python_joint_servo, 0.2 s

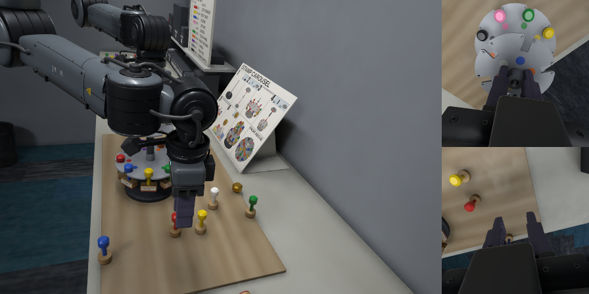R joints -6 -3 45 95 -51 -88 5, 304 -442 170, 0 0 -100, 0 -100 0, 34. L joints 4 -8 -60 86 -5 -95 21, 248 -147 220, 0 0 -100, -71 -70 0, 23. Torso joints 697. Base. Camera 246 -852 537, 23 85 -48, 97 -20 11
right.servo_j([-0.099, -0.059, 0.787, 1.660, -0.887, -1.534, 0.096])
right.gripper.move(0.034)
left.servo_j([0.066, -0.138, -1.053, 1.503, -0.095, -1.656, 0.363])
left.gripper.move(0.023)
torso.move(0.697)
base.move(0.000, 0.000, 0.000)

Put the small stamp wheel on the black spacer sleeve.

left.servo_j([0.068, -0.138, -1.054, 1.485, -0.094, -1.639, 0.363])
left.gripper.move(0.040)
